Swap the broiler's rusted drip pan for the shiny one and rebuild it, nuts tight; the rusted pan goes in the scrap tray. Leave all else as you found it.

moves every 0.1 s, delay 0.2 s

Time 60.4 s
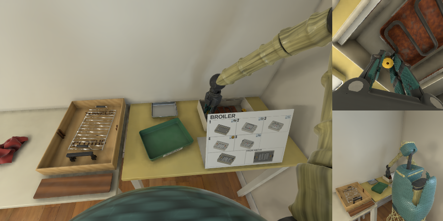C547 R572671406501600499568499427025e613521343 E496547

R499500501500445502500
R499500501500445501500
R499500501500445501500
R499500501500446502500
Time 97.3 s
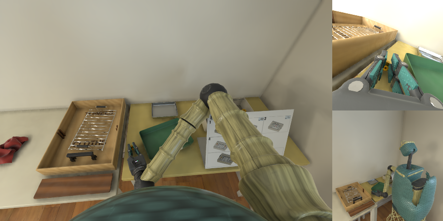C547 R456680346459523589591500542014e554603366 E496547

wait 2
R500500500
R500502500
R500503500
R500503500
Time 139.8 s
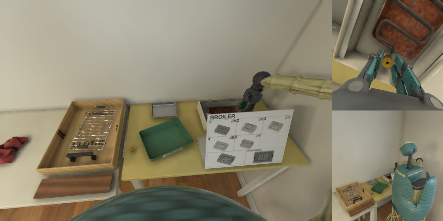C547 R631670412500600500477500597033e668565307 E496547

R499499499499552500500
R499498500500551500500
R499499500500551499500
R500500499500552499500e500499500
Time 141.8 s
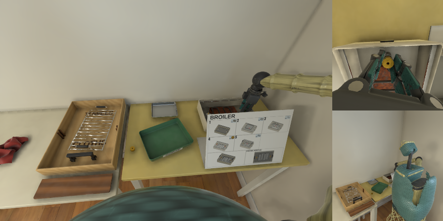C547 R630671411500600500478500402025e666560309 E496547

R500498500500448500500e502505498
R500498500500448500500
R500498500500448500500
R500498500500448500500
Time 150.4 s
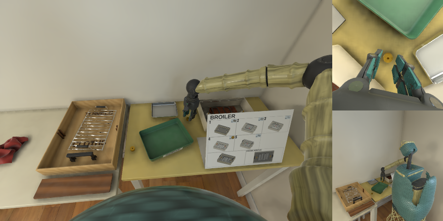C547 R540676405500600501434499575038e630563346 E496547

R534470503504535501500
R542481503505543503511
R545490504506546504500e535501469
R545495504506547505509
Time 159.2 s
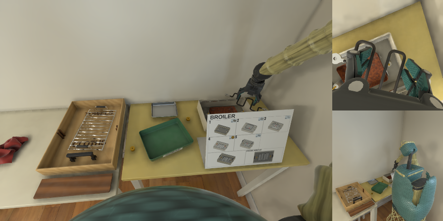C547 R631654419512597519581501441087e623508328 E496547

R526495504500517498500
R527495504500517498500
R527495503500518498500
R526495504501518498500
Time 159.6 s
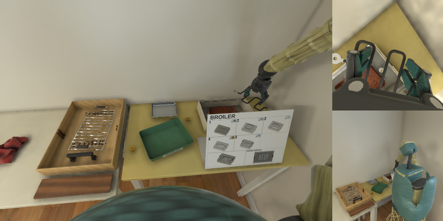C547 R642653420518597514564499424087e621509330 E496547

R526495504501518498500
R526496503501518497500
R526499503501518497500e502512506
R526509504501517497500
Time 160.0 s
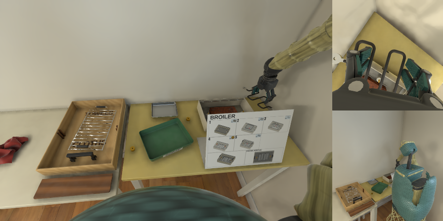C547 R655651422524597508538499407087e620511333 E496547

R526521503502516497500e506526512
R520537502502513497500e508533514
R513547501501508498500e506538516
R505549500501504499500e501537517
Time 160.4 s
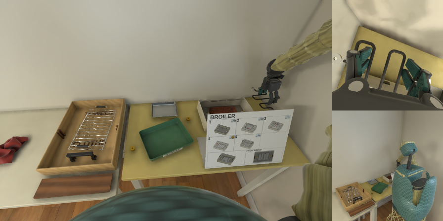C547 R665655424529596504516499401087e621519337 E496547

R501545500e498533515
R498535499e499526511
R498524499
R498512499
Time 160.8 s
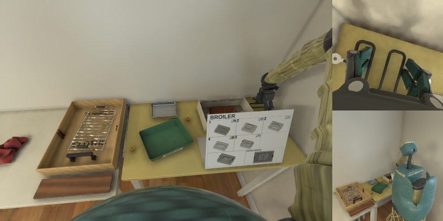C547 R669678424531595502507499400087e622535344 E496547

hold
hold
hold
hold
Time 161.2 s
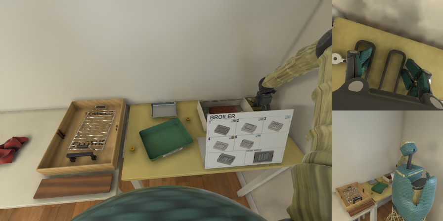C547 R669683424531595502508500400087e622540346 E496547

hold
R500504499
R500508499499499499500
R499510499
R499507501
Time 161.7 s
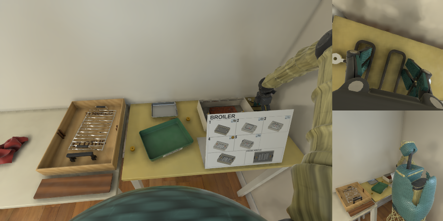C547 R669684424531595502508500400087e622541346 E496547

R499503500
R500503499499500499513
R500503499
hold
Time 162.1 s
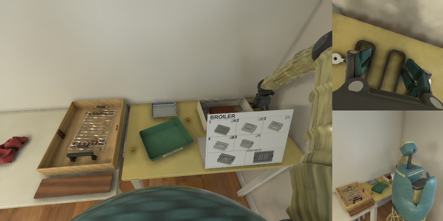C547 R669686425531595503509500400087e622543347 E496547

R499500500500500500500
hold
hold
hold
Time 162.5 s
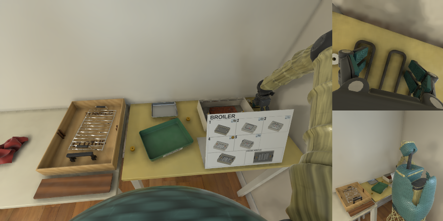C547 R669687424532595503509500400100e622544347 E496547

R499486500
R497470500
R495456499500499500500
R490451498499497501497e498463487
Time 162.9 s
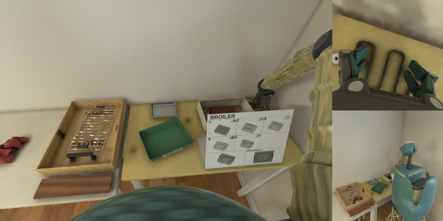C547 R669684424532595502509500400100e622542346 E496547

R480452497498493502500e496460485
R470459496497487502494e498462483
R460471495497481503500e500468483
R452482493497477504496
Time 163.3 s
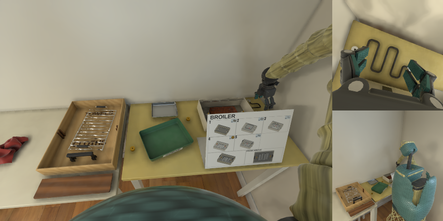C547 R663664423530595504517499401095e621526341 E496547

R448490493497475504500
R447493493497474504497
R447495492497474504500
R447494492498474503496e499488492
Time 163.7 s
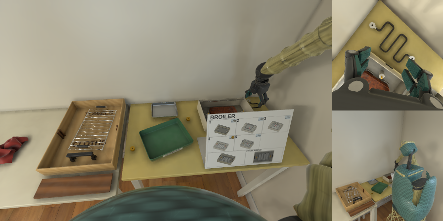C547 R643657420523597509550496413087e621514334 E496547

R447495492499474503500e498488493
R446494493499474503497
R447495492500474502500
R448495492501474502496
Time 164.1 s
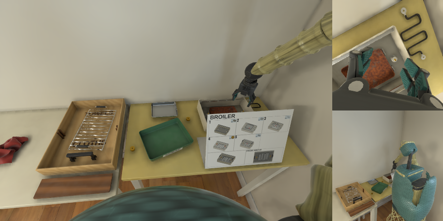C547 R620655417515598514579497439080e620508331 E496547

R447495492501473502500
R448495492501474502497e498495498
R450495493502475501500e495495499
R454495494503477501500e495496500
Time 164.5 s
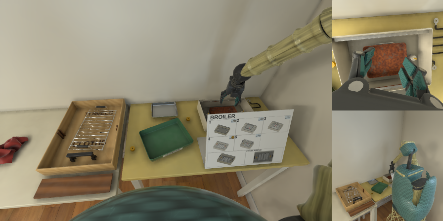C547 R598653414506598520597499475072e619505329 E496547

R464496494502482501500
R476497496501488501500
R488499498501494501500
hold
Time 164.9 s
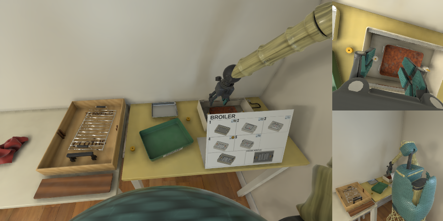C547 R580651411499597523600499505072e616503329 E496547

R499500500500500500500
hold
hold
Re507504498
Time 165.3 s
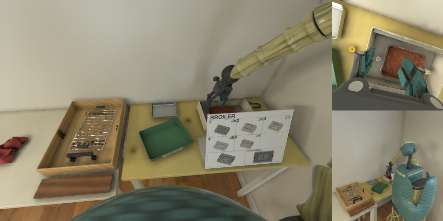C547 R578651411498597524600500508072e616503329 E496547

Re517510496
Re525515495
Re528518494
Re529521494
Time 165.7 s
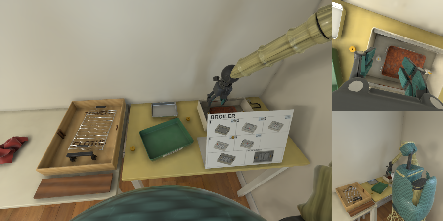C547 R578651411498597524600500508072e619505329 E496547

Re528522493
Re527523493
Re527525493
Re520520495
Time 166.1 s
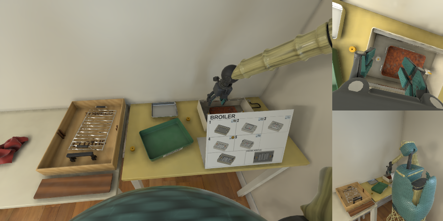C547 R578651411498597524600500508072e631513326 E496547

hold
hold
hold
hold
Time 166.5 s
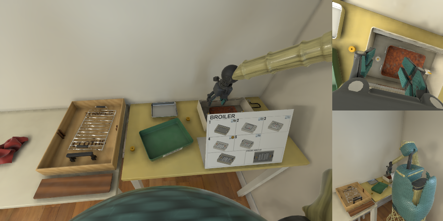C547 R578651411498597524600500508072e639521324 E496547

hold
R500513503500500500479
R499527506500500500460
R499537508500500500460
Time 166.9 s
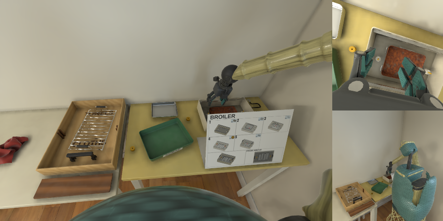C547 R578651411498597524600500508072e639521324 E496547

R499538509500500500467
R500533506
R500524505
R499518504
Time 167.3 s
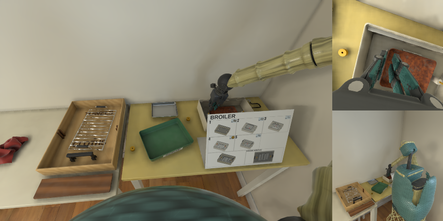C547 R578667414498597523600500508018e635528331 E496547

R499515504
R499515503
R500514503
R500509502
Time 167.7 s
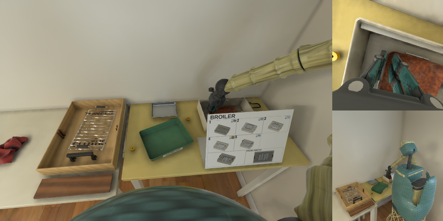C547 R578675416498597524600500508018e632533336 E496547

hold
hold
R499499499501500500482
hold
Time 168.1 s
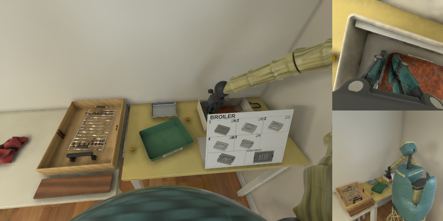C547 R578678417498597524600500508018e631536338 E496547

hold
hold
hold
hold
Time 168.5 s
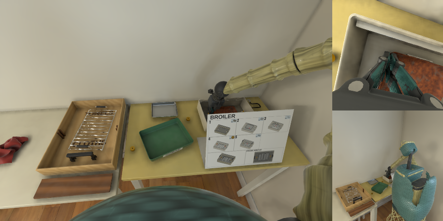C547 R578678417499597524600499508003e631535338 E496547

R499498500500500499500
R499496500500500497500
R498495500500500495500
R498493500500500494500
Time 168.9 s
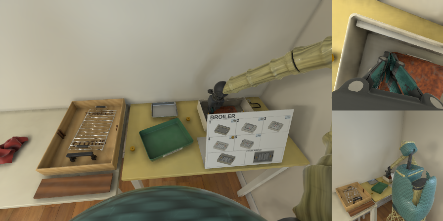C547 R578678417501597525600497508003e630535339 E496547

R499484500500500495500
R499473500500500497500
R498459498
R493451496500499499500
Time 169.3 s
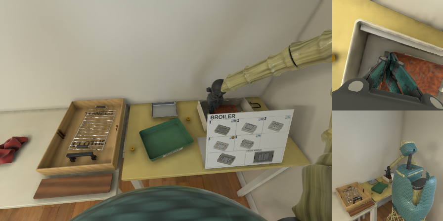C547 R578675417506597525599492508003e626531339 E496547

R479459489500498499500
R463474481499496499500
R453487477499495499500
R450495476499495499500
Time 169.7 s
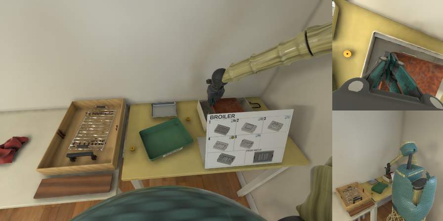C547 R574657415506596526599491509003e627520333 E496547

R450498474500495499500
R451498474500495500500
R450497474500495500500
R451498474499495500500
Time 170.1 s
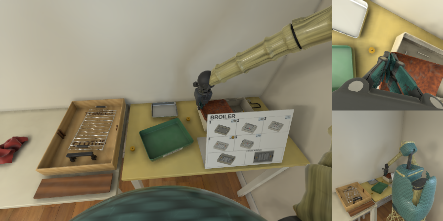C547 R553654404506596526598490517003e617514336 E496547

R450498474499495500500
R451498475500495499500
R451498474500495499500
R451498474500495500500
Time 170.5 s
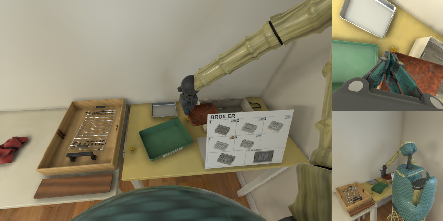C547 R529653392503597526596490525003e604510341 E496547

R451498474500494500500
R451498475500494500500
R451498474499495500500
R451499474500495500500
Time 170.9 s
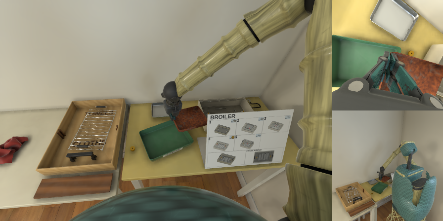C547 R508653381501596526594490532003e588508346 E496547

R452504475500495499500
R455511477500495499500
R466524483500496500500
R480536489
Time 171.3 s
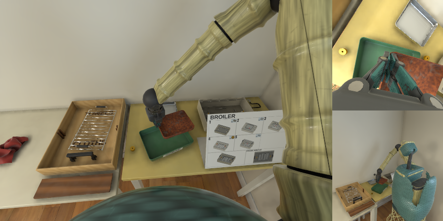C547 R488654370500597526592490539003e570508349 E496547

R492535495
R498526499
R501512500
R501503499
